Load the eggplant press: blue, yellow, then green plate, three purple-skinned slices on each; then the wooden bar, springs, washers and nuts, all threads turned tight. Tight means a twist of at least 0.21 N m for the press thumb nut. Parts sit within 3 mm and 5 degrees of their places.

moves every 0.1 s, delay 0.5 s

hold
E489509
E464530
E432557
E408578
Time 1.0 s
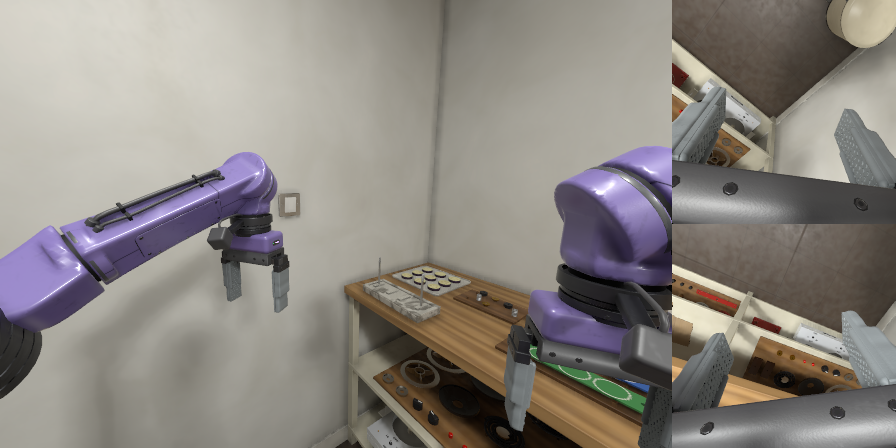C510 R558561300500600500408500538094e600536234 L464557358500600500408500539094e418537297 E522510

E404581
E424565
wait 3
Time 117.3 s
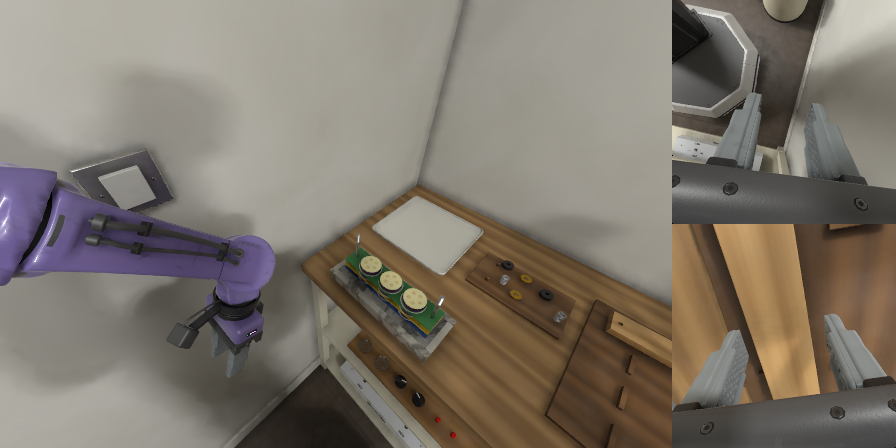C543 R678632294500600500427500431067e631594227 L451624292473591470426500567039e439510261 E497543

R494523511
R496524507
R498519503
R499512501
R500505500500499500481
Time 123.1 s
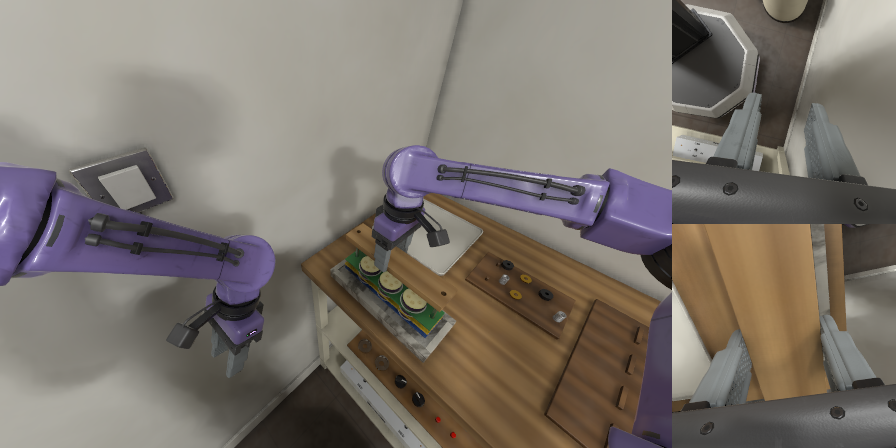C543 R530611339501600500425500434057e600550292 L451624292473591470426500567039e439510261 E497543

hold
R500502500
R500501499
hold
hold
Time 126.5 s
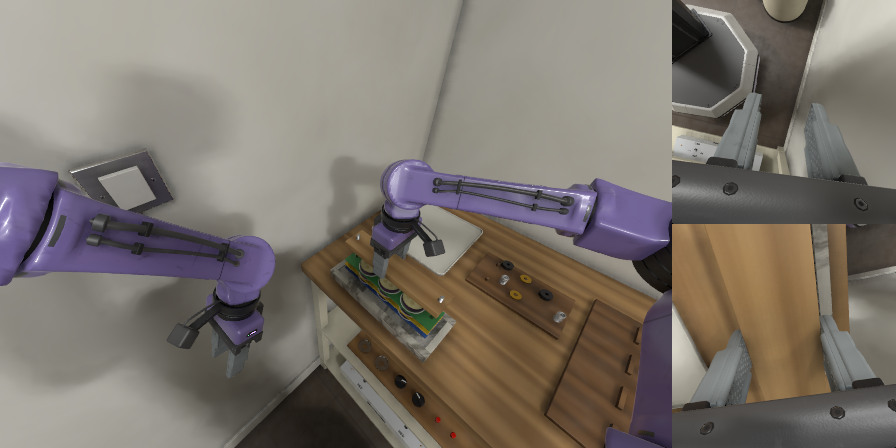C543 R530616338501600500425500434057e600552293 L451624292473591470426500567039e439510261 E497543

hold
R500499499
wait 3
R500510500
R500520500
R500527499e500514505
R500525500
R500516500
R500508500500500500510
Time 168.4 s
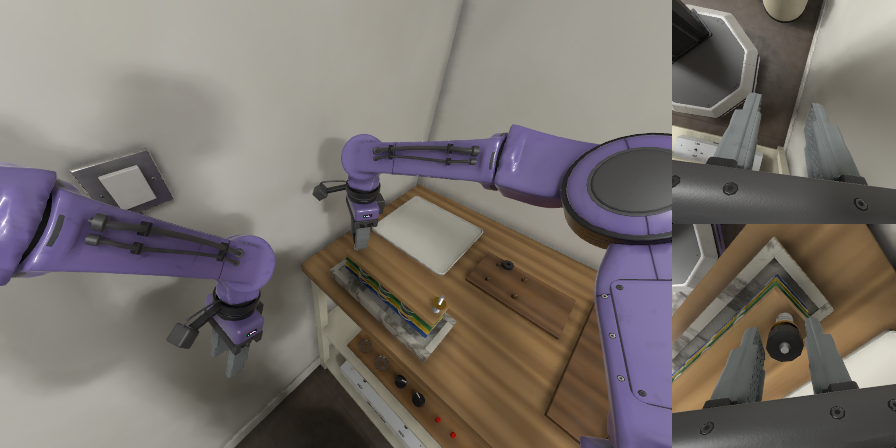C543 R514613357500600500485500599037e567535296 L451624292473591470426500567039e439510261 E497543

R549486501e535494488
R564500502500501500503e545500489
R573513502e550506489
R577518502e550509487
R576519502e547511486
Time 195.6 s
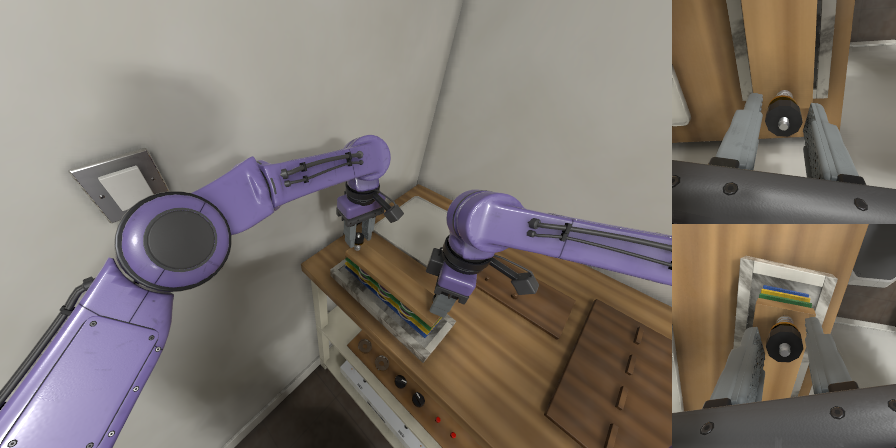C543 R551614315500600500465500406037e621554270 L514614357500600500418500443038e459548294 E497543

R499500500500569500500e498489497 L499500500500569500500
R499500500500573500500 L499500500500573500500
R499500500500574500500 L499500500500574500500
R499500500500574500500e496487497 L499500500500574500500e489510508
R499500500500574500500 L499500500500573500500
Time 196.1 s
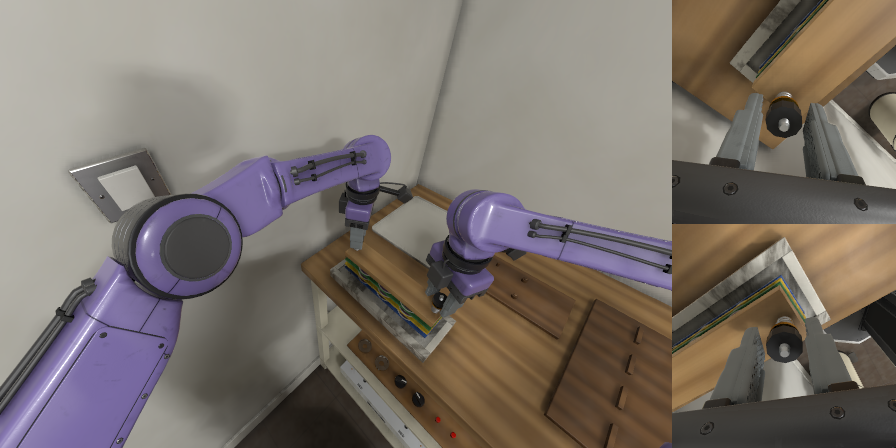C543 R551614315500600500528500404028e622557271 L514614357500600500468500405028e462546292 E497543

R499500500500574500500 L499500500500573500500
R499500501500574500500e495484496 L499500500499573500500
R500500501500573500500 L499500500499574500500
R500500501500573500500 L500500500500574500500e493513507
R500500501500573500500 L500500500500574500500
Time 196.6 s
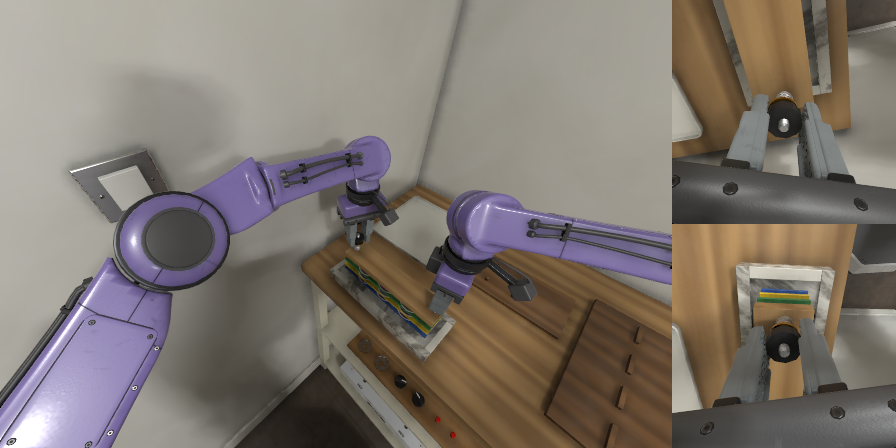C543 R551614315500600500434500425028e621552269 L514614357500600501403500476028e457549295 E497543

R500500501500574500500e491479494 L500500500500573500500
R500500501500574500500 L500500500500573500500
R500500501500570500500e488478494 L500500500500570500500e495514505
R500500501500551500500 L500500500500551500500
hold
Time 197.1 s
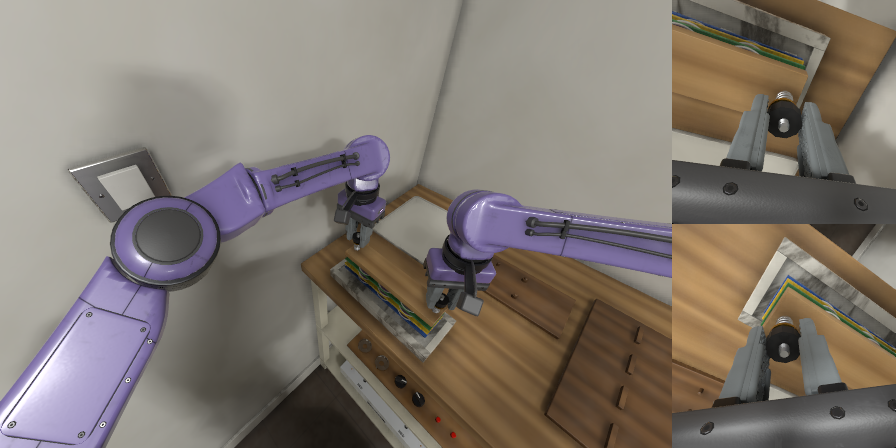C543 R551614315500600500402500519028e618545268 L514614357500600500431500572028e454553298 E497543

hold
L500500500500502500500
hold
hold
R500500500500477500510 L500500500500477500510
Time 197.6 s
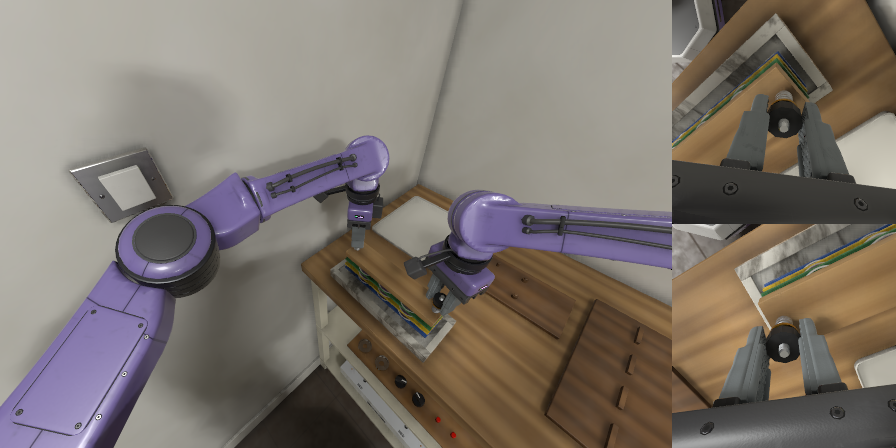C543 R551614315500600500462500592028e614536265 L514614357500600500522500598028e452559300 E497543

R500500500500453500509e510518505 L500500500500454500509
R500500500500434500500 L500499500500434500500
R501500500500428500500e513526507 L500499500500428500500e504489496
R501500500500427500500 L500499500500427500500
R500500500500427500500e511523506 L499500500500426500500
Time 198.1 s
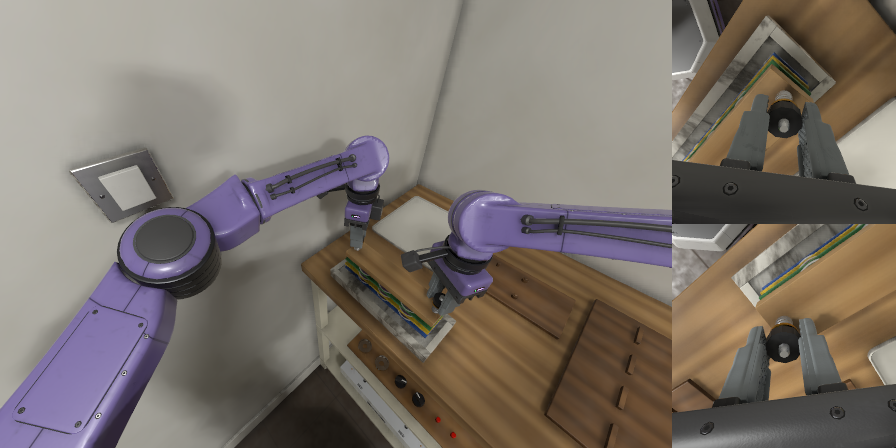C543 R551614315500600500470500595032e614535265 L514614357500600500530500595028e452559300 E497543

R500500500500426500500 L499500500500426500500
R500500500501426500500 L500500500500426499500
R500500500501426500500e506517504 L500500500500427500500e507490494
R500500500500427500500 L500499499500427500500
R500500500500427499500 L500499500500427500500
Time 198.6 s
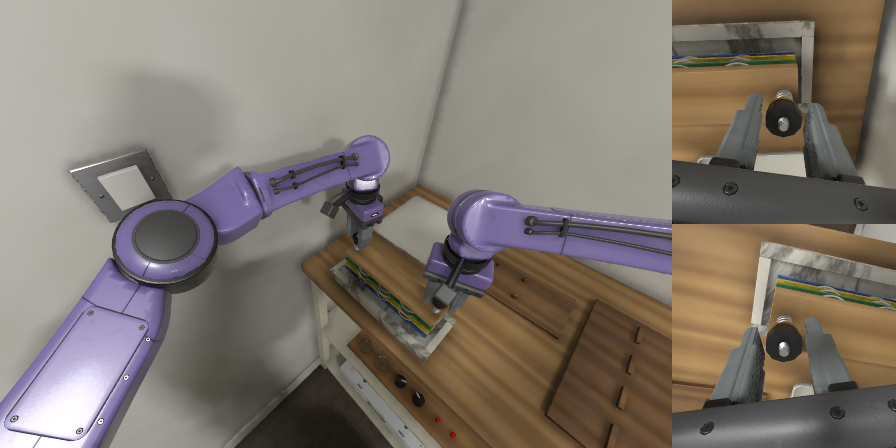C543 R551614315500600500406500535037e618543267 L514614357500600500443500582037e453555299 E497543

R500500500500427499500e504515504 L500500500500427500500
R500500500500427500500 L500500500500426499500
R500500499500427500500 L500500499500426499500e508492494
R500500500500427500500 L500499500500426500500
R500500500500434500500 L499500500500435500500
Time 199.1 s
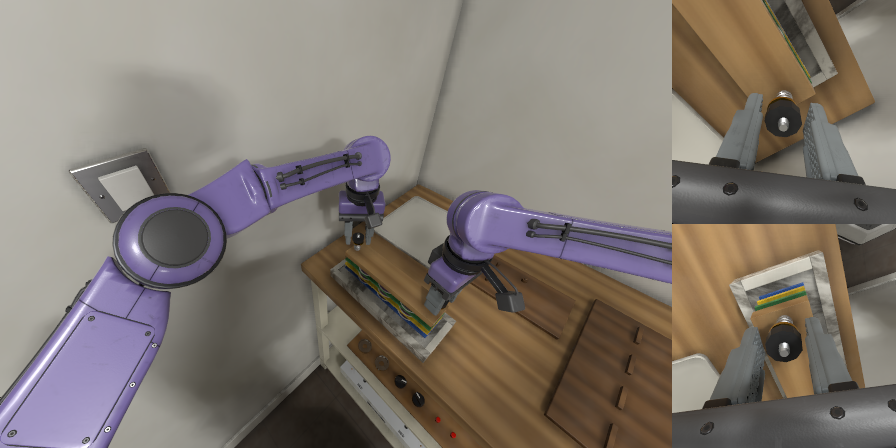C543 R551615315500600500423500436037e621551269 L514614357500600500400500492037e457551296 E497543

R499500500500472500500 L500500500500473500500
R500500500500517500480e500500500 L500500500500518500480
R499500500500554500500 L500500500500554500500
R499500500500569500500 L499500500500569500500e488508508
R499500500500573500500 L499500500500573500500
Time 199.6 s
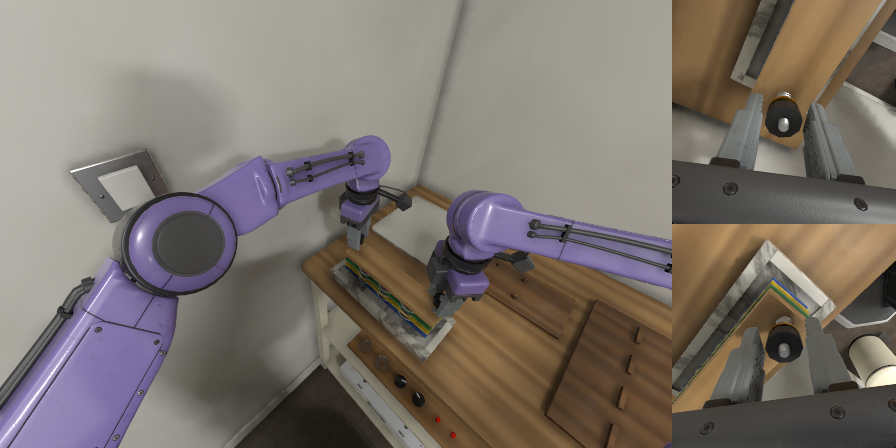C543 R551614315500600500516500401037e622556270 L514614357500600500457500410037e461547293 E497543

R499500500500574500500 L499500500500573500500
R499500500500574500500e497487496 L499500500500574500500e489510508
R500500500500574500500 L499500500500574500500
R500500500500573500500 L499500500500574500500
R500500501500573500500e495484496 L499500500500573500500
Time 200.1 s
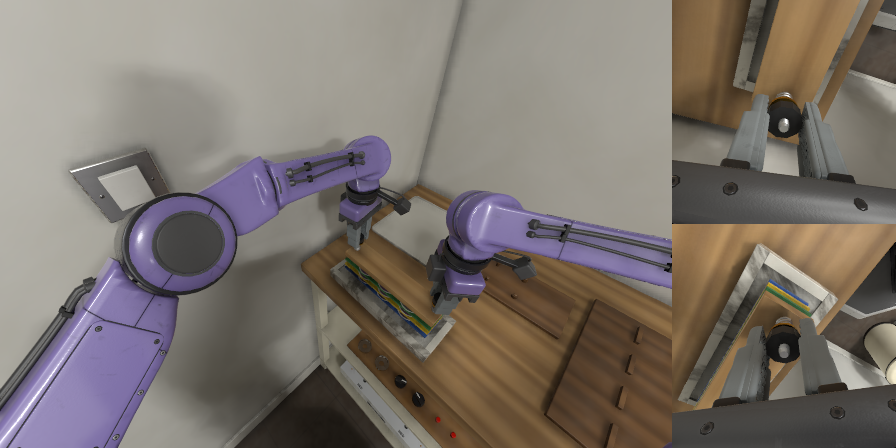C543 R551615315500600500481500402028e622556270 L514614357500600500428500431028e460547294 E497543

R500500501500574500500 L499500500500573500500
R500500501500574500500e493483496 L499500500500573500500e492514507
R500500501500574500500 L499500500500574500500
R500500501500574500500e491480494 L499500500500574500500
R500500501500574500500 L499500500500574501500
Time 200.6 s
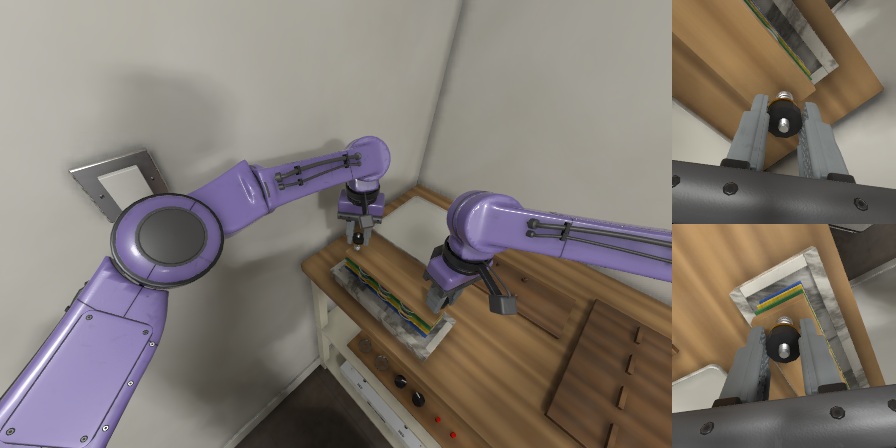C543 R551615315500600500406500467028e620550269 L514614357500600501404500528028e456551297 E497543

R500500501500566500500e489479494 L499500500500566501500
R500500500500527500500 L499500500500527501500
R500500500500482500510e504508503 L499500500500482500510e501499500
R500499500500446500509 L500500500500446500509
R500500500500431500500e511523507 L500500500500431500500
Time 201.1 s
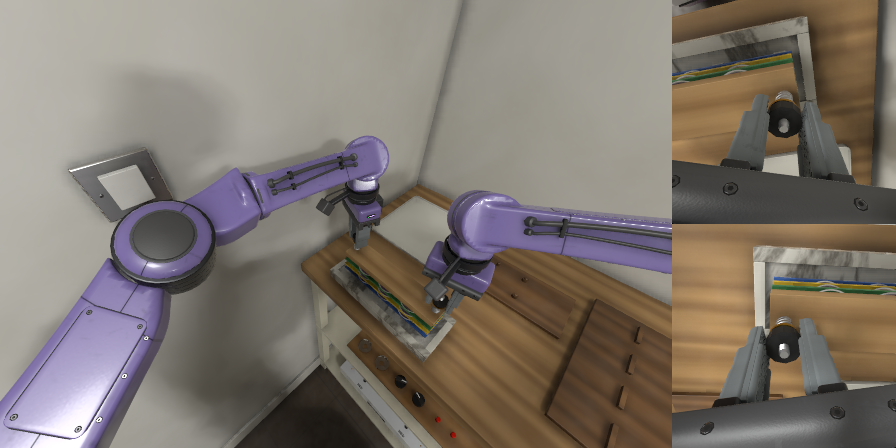C543 R551614315500600500424500566028e617542267 L514614357501600500476500597028e453556299 E497543

R500500500500427500500 L500500500500427500500
R501500500500427499500e509522507 L500499499500426500500e506489495
R501500500501427500500 L500499500500426500500
R500500500501427500500 L500499500500426500500
R500500500500426500500e506517505 L500500500500427499500
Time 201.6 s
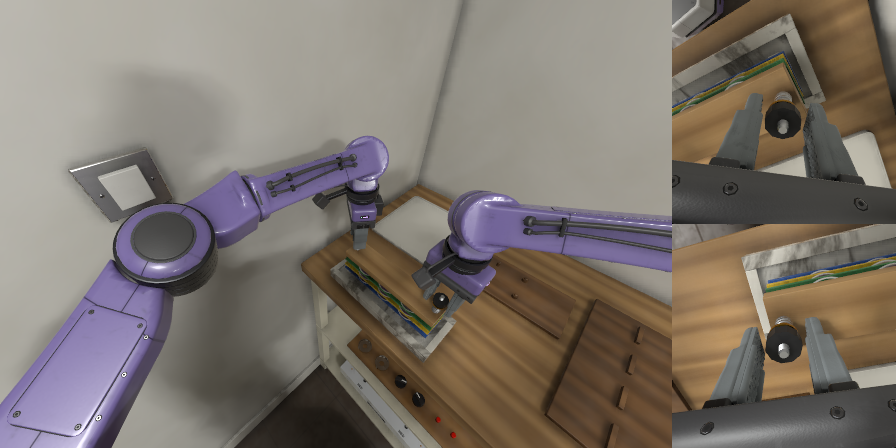C543 R551614315500600500428500569037e616540266 L514614357500600500481500598037e452557299 E497543

R500500500500426499500 L500500500500427499500
R500500500500426499500 L500500499500427499500e506490494
R500500500500427500500 L499500500500426500500
R500500500500427500500 L499499500500426500500
R500500500500427500500e503514503 L500499500500426500500
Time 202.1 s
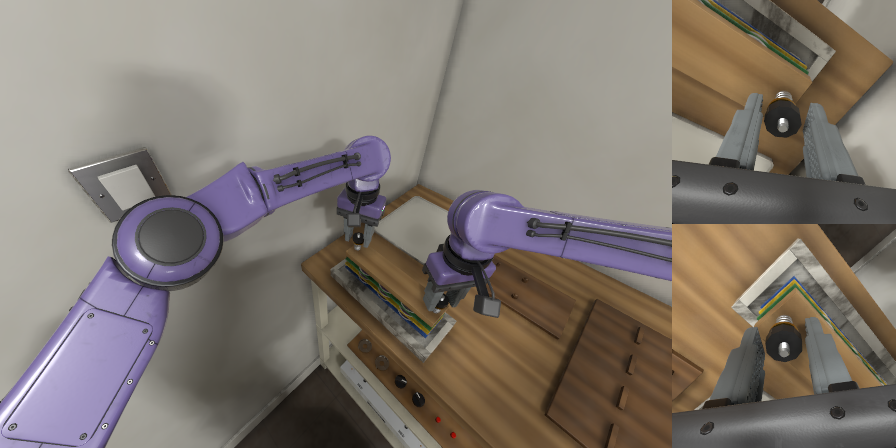C543 R551614315500600500404500473037e620548268 L514614357500600500406499533037e455552297 E497543

R500500500500426500500 L501499500500427500500
R500500500500434500500 L500500500500434500500
R499500500500473500500 L500500500500473500500e502499499
R499500500500518500480 L500500500500518500480
R499500500500554500500e499494499 L499500500500554500500
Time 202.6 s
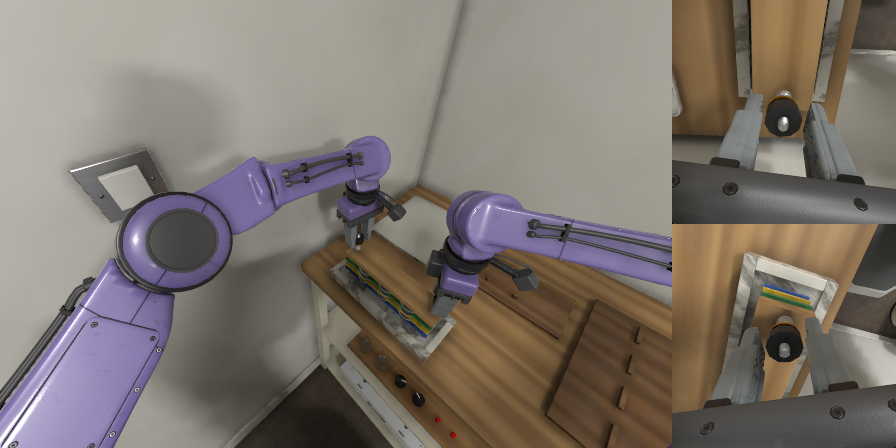C543 R551614315500600500475500403037e622554270 L514614357500600500424500435037e459548294 E497543

R499499500500569500500 L499500500500569500500
R499499500500573500500 L499500500500573500500
R499499500500574500500 L499500500500574500500
R499499500500574500500e497487496 L499500500500574500500e489510509
R499500500500500500500 L499500500500500500500
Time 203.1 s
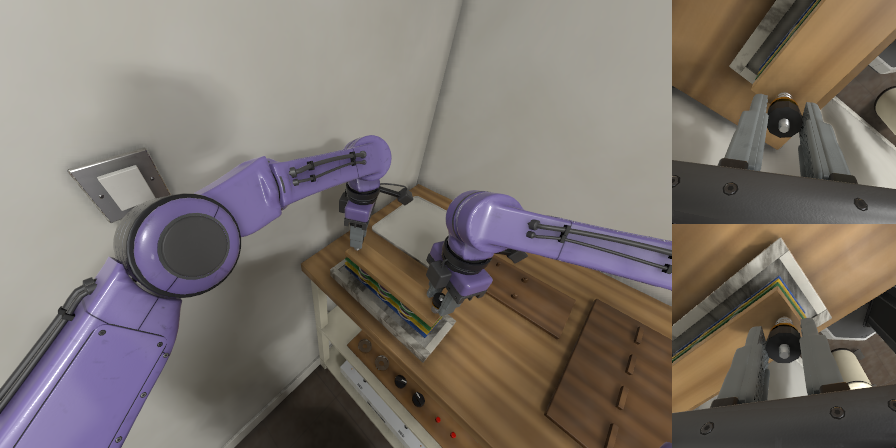C543 R551615315500600500521500402027e622557271 L514614357499600500460500408027e462546293 E497543

hold
hold
hold
hold
R499500500500503500500 L499500500500502500500
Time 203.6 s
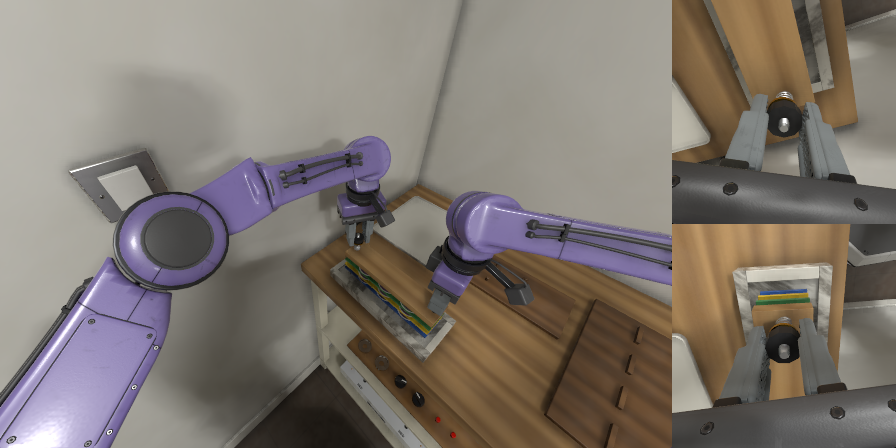C543 R551615315500600500428500431027e621552269 L514614357500600501401500485029e458549295 E497543

R499500500500520500500 L499500500500517500500
R499500500500537500500 L499500500500533500500
R499500500500536500500 L499500500500533500500
R499500500500523500500
L499500500500508500500
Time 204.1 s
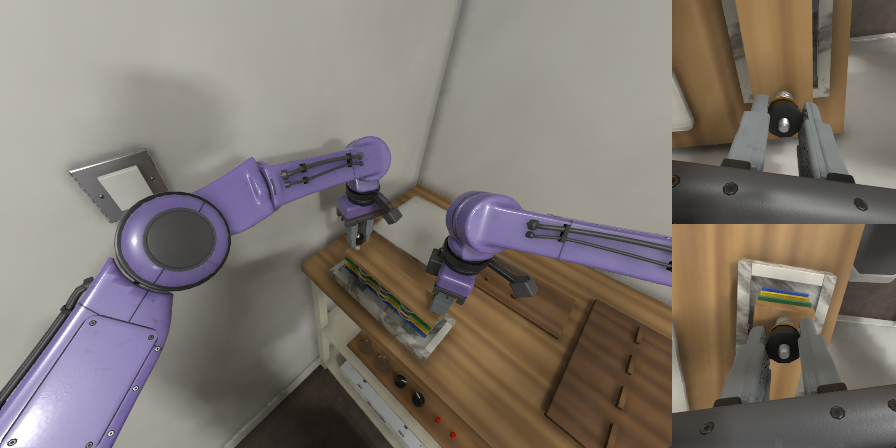C543 R551615315500600500451500413027e621554270 L514614357499600500410500457028e458548295 E497543

hold
hold
hold
R499500500500520500500 L499500500500519500500
R499500500500538500500e498494499 L499500500500534500500
